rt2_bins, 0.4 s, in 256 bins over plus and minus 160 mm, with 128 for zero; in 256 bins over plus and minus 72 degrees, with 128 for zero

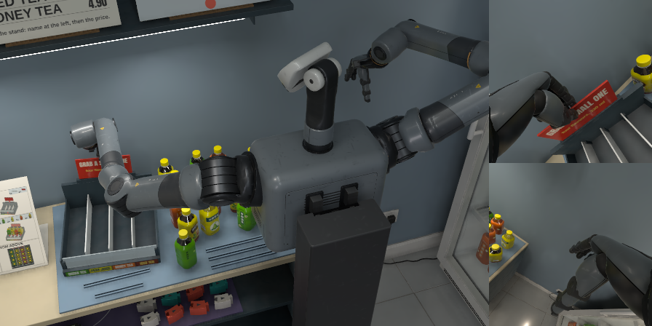R 440 -299 497, 0 0 -100, 100 -1 0, 96, tips 17 -13 122, 29 106 123, 6 107 125, -18 107 121. L 684 491 232, 5 3 -100, -98 20 -4, 0, tips 17 -38 123, 24 -53 125, 6 -52 124, -14 -43 56. Camera -858 415 1476, 73 -19 -66, -28 -96 -3

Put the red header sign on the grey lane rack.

0 128 128 128 128 128 128 0 128 128 128 128 128 128 128 128 128 128 128 128 128 131 120 125 129 128 255 128 128 128 128 128 128 128 128 128 128 128 128
